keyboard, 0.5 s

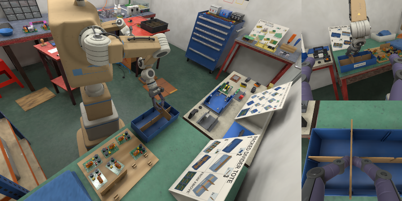R 152 711 646, 45 77 -45, -73 2 -68, 0, tips 0 -8 145, 0 5 145. L -42 487 1014, 43 7 -90, -90 1 -43, 126, tips 0 75 146, 0 -74 147. Base. Camera 812, 8 71 70, 99 -12 0

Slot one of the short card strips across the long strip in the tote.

R> a1 f10 w1
